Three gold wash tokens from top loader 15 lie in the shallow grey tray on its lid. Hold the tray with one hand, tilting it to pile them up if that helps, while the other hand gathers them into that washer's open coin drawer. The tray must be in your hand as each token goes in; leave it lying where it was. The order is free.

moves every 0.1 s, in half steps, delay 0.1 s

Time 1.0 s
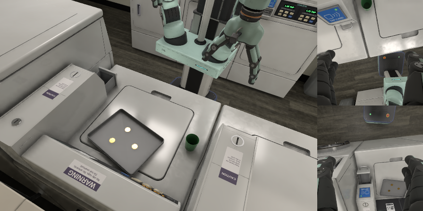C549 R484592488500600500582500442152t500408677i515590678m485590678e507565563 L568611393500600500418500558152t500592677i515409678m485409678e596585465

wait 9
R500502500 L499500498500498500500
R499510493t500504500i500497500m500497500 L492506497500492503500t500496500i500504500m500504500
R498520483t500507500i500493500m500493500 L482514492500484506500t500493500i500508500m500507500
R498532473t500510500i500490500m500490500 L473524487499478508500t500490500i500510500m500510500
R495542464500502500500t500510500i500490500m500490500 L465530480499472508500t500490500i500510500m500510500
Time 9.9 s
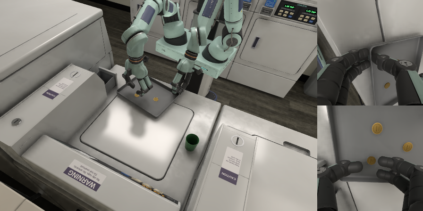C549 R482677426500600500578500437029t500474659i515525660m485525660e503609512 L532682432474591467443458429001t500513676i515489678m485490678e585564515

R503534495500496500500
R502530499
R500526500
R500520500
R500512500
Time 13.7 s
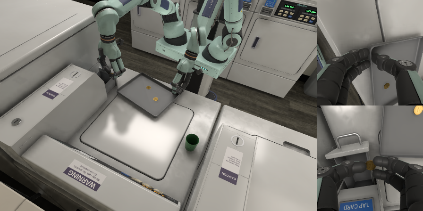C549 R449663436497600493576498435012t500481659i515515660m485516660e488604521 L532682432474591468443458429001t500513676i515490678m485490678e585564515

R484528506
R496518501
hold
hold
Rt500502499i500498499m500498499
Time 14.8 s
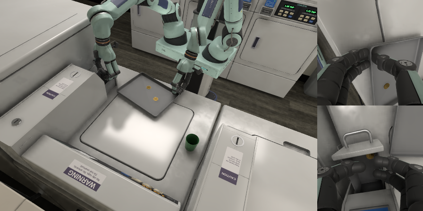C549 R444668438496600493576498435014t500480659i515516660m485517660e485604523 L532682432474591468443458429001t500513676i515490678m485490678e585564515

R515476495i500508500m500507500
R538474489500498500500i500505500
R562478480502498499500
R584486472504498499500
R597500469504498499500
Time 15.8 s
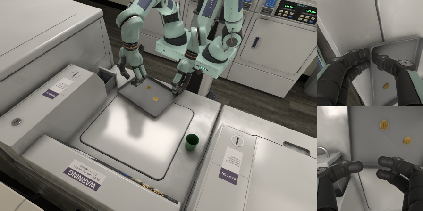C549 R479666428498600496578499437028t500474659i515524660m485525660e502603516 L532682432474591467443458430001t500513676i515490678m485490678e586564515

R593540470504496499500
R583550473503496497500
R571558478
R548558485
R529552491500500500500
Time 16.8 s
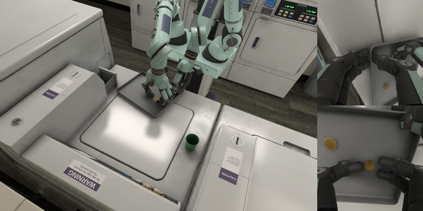C549 R506686420500600500579500439028t500474659i515524660m485525660e514612508 L532681432473591467443458430001t500514676i515490678m485490678e586564515

Rt500506500i500497500m500497500
Rt500507500i500495500m500495500
hold
Rt500503500i500495500m500495500
R500500500t500502500i500495500m500495500
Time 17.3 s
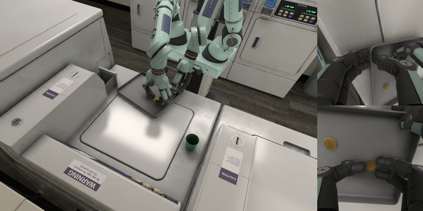C549 R506686420500600500579500439017t500481658i515520660m485520660e514612508 L532682432473591467443458430001t500514676i515490678m485490678e586564515

Ri500495500m500495500
R498502501t500503500i500495500m500495500
Rt500499500i500499500m500501500
Rt500501499i500499499m500499499
Rt500502498i500498498
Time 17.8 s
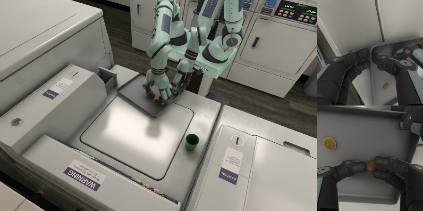C549 R506686420500600500579500439013t500481659i515516660m485517660e514612508 L532682432473591467443458430001t500513676i515490678m485490678e586564515

Rm500497499
hold
R500500500
hold
hold
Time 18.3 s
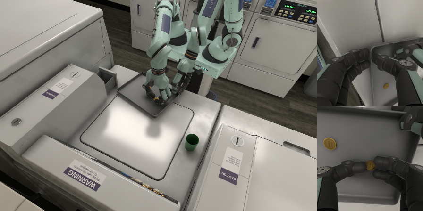C549 R506686420500600500579500439013t500481658i515516660m485516660e514612508 L532682432473591467443458430001t500513676i515490678m485490678e586564515

R497492500
R496482501500498500500
R487464503498494501500
R474448507497490503500
R450440512497486503500
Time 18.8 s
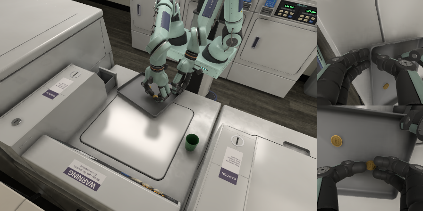C549 R504681420499600499581500442013t500481658i515516659m485516660e514611509 L532682432473591467443458430001t500513676i515490678m485490678e586564515

R425444517497482503500
R409454520497480503500
R403464523497480503500
R399476524497480505500
R399482524497480505500
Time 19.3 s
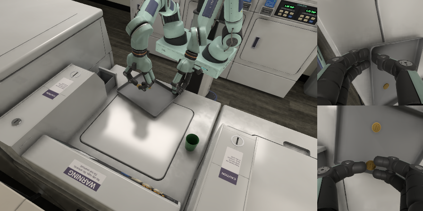C549 R482668424497600496590501456013t500481658i515516659m485516660e504606513 L532682432473591467443458430001t500513676i515490678m485490678e586564515

R399486524497482503500
R396488524495482504500
R396492524497480505500
R399494524497480505500
R412504521497484503500 L500500500
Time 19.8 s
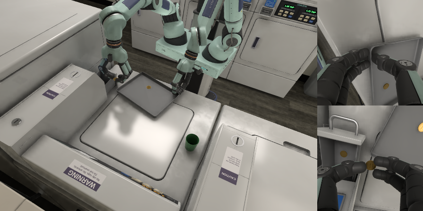C549 R454665430495600492596503474013t500481658i515516659m485516660e491606518 L532682432473591467443458430001t500513676i515490678m485490678e586564515

R428510518497488503500
R454516511
R476518505
R490512501
hold
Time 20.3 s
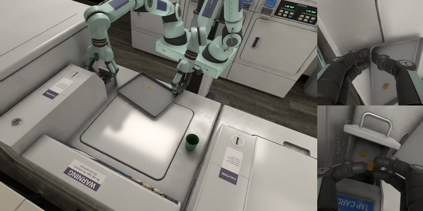C549 R440668433494599489598504481013t500481658i515516659m485516660e483610520 L532682432473591467443458430001t500513676i515490678m485490678e586564515

R500500500
hold
Rt500502499i500498500m500498499
R500500500500498500500t500501500i500499500m500499500
R500502500t500499500i500501500m500501500
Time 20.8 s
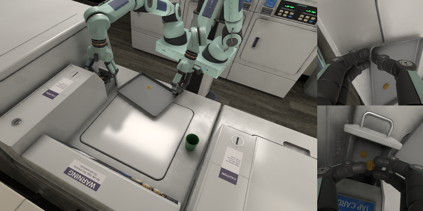C549 R440669433494599489598504481013t500481658i515516660m485516660e483611520 L532682432473591467443458430001t500513676i515490678m485490678e586564515

hold
R500498500t500498500i500502500m500502500
R500496500t500496500i500504500m500505500
R501494502t500493500i500508500m500507500
R507488502t500495500m500506500
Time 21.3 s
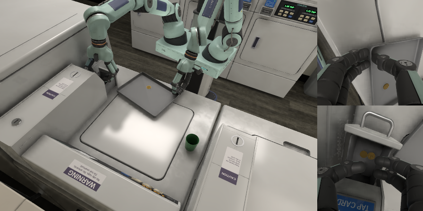C549 R440668433494599489598504481019t500478658i515519660m485519660e483611520 L532682432473591467443458430001t500513676i515490678m485490678e586564515

R518480503m500504500 Li500507497m500505499
R541478504502502499500
R563480506503502497500
R583484507504500499500
R596490510506500498500
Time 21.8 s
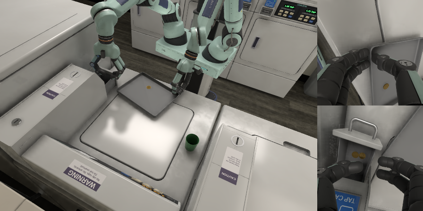C549 R450664435495599491598503481028t500474658i515525660m485525660e486604522 L532682432473591467443458430001t500513676i515490678m485490678e586564515

R600496511505502496500
R600500511505502496500
R599506510507502496500
R599516510507502496500
R593530510506500495500
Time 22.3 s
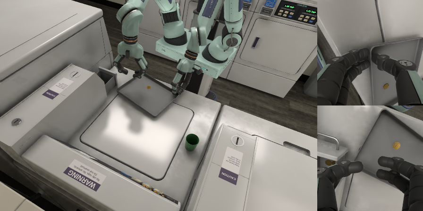C549 R477664438497600496598502479028t500474658i515525660m485525660e497591527 L532682432473591467443458430001t500513676i515490678m485490678e586564515

R583544510505500496500
R568562508505502496500
R549572505
R530568504503500497500
R515554503
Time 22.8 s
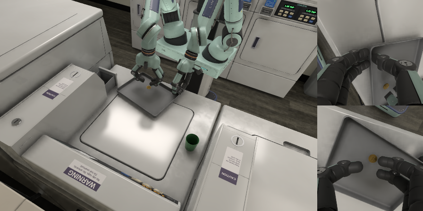C549 R495679440500600500598500478028t500474658i515525660m485525660e503589527 L532682432473591467443458430001t500513676i515490678m485490678e586564515

R506536500
R500522500
R498510501
hold
hold
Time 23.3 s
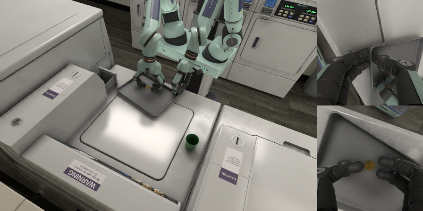C549 R497686440500600500598500479028t500474658i515525660m485524660e502591525 L532682432473591467443458430001t500513676i515490678m485490678e586564515

Rt500505500i500497500m500497500
R500502500t500507500i500495500m500495500
hold
Ri500495500m500496500
Ri500495500m500496500
Rt500502500i500495500m500496500
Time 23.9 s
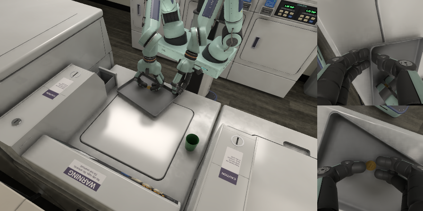C549 R497686440500600500598500479017t500481658i515520660m485520659e502591525 L532682432473591467443458430001t500513676i515490678m485490678e586564515

Rt500502500i500495500m500496500
Rt500503500i500495500m500496500
Rt500500499i500500499m500500501
Rt500502498i500499498m500499499
hold
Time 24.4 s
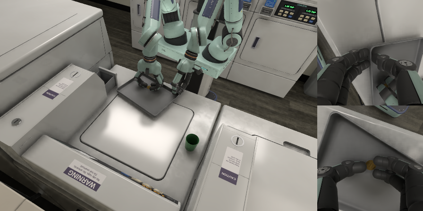C549 R497686440500600500598500479012t500481659i515516661m485516660e502591525 L532682432473591467443458430001t500513676i515490678m485490678e586564515

Rt500503499i500497499m500498499
hold
hold
R500494500
R497484500
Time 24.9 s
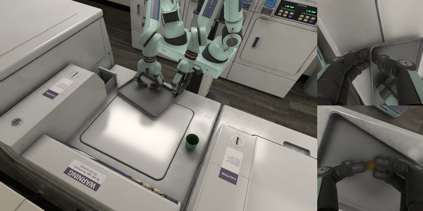C549 R497686440500600500598500479013t500481658i515516660m485517659e502591525 L532682432473591467443458430001t500513676i515490678m485490678e586564515

R492466499498500501500
R483450499
R461440497498498501500
R439438494497498503500
R424446495496500501500
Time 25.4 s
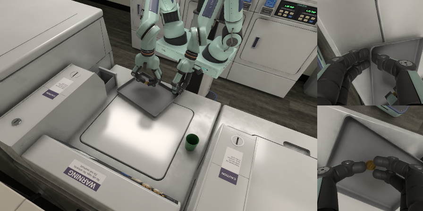C549 R492676440499600499598500479012t500481658i515516660m485516660e502589527 L532682432473591467443458430001t500514676i515490678m485490678e586564515

R417456495496500501500
R411468492
R408474492497498503500
R408480492
R407484493497498503500
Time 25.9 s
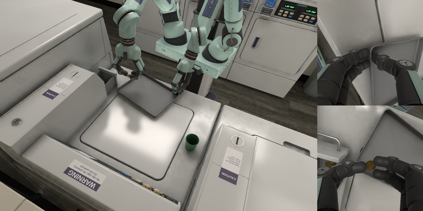C549 R470665438498600496598501480012t500481658i515516660m485516660e494594526 L532682432473591467443458430001t500513676i515490678m485490678e586564515

R407492490497500503500
R408498492497500503500
R424510495495498504500 Lm500506497
R441520496494498505500
R463524497497500503500
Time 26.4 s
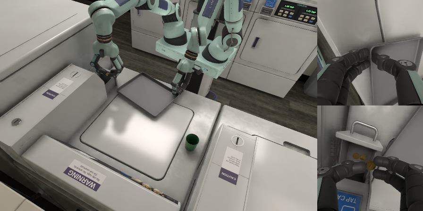C549 R446664435496600493598502481012t500481659i515516660m485516660e485608520 L532682432473591467443458430001t500513676i515490678m485490678e586564515

R482526497
R495518497502500499500
hold
hold
hold
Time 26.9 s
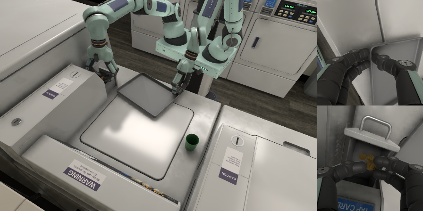C549 R441669435496600492598502481012t500481659i515516660m485516660e482613519 L532682432473591467443458430001t500514676i515490678m485490678e586564515

R500502500i500498500
Rt500501500i500499500m500499500
Rt500499500i500501500m500501500
R500498500
R500496500t500498500i500502500m500502500
